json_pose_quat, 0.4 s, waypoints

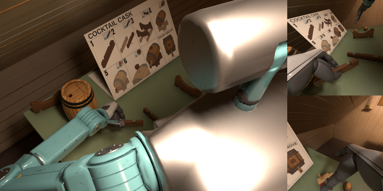R 570 -316 864, 46 21 -87, 39 -92 -2, 96, tips 15 -12 123, 21 106 124, 4 106 125. L 400 124 828, -15 -34 -93, -93 37 2, 7, tips 15 -36 124, 21 -57 125, 4 -58 125. Base. Camera -124 278 1705, 55 -25 -80, -41 -91 1
{"right": {"position": [0.570, -0.316, 0.864], "rotation": [0.058, -0.947, -0.189, -0.252], "gripper": 0.096, "thumb": [0.015, -0.012, 0.123], "index": [0.021, 0.106, 0.124], "middle": [0.004, 0.106, 0.125]}, "left": {"position": [0.400, 0.124, 0.828], "rotation": [0.161, 0.551, -0.812, 0.100], "gripper": 0.007, "thumb": [0.015, -0.036, 0.124], "index": [0.021, -0.057, 0.125], "middle": [0.004, -0.058, 0.125]}, "base": [0.000, 0.000, 0.000]}

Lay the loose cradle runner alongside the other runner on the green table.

{"left": {"position": [0.401, 0.013, 0.830], "rotation": [0.183, 0.358, -0.914, 0.061], "gripper": 0.000, "thumb": [0.016, -0.049, 0.120], "index": [0.021, -0.048, 0.122], "middle": [0.004, -0.054, 0.123]}}
